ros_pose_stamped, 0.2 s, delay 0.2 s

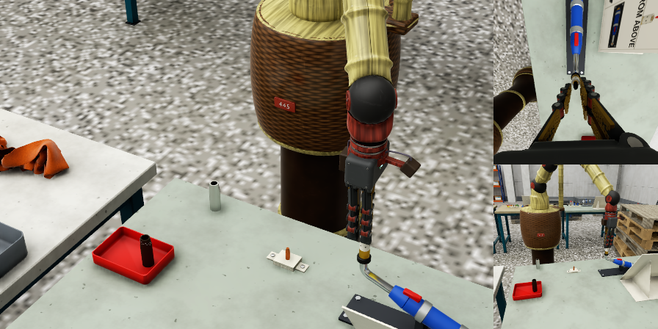R 602 424 221, 0 0 -100, 99 11 0, 19. Base. Camera 1686 933 1209, -67 -47 -58, -56 83 -3
pose: {position: {x: 0.6020, y: 0.4243, z: 0.2207}, orientation: {x: 0.666, y: 0.746, z: 0.000, w: 0.000}}
gripper: {position: 0.0191}
base: {forward: 0.0000, left: 0.0000, turn_left: 0.000}

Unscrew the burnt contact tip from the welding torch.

pose: {position: {x: 0.5974, y: 0.4251, z: 0.2209}, orientation: {x: 0.907, y: 0.422, z: -0.001, w: 0.000}}
base: {forward: 0.0001, left: 0.0000, turn_left: 0.000}
